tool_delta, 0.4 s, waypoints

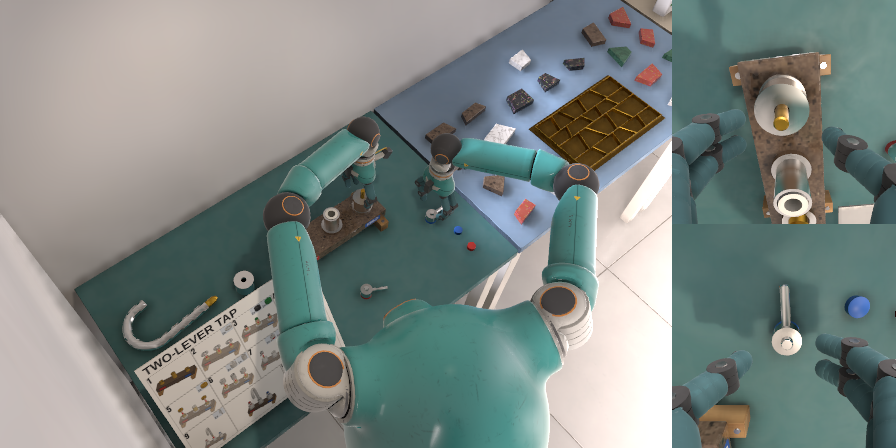R 265 1477 975, 0 100 0, 66 0 -75, 50, tips 0 -34 146, 12 33 147, -12 33 147. L 71 1410 967, 0 100 0, 47 0 -88, 60, tips 0 39 145, 12 -38 146, -12 -38 146. Base. Camera 1545, 1 85 53, 100 -1 0

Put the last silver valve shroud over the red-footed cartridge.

R500500500500500500501t500500500i500500500m500500500 L398511465500500500503t500501500i500499500m500498500 B500500500
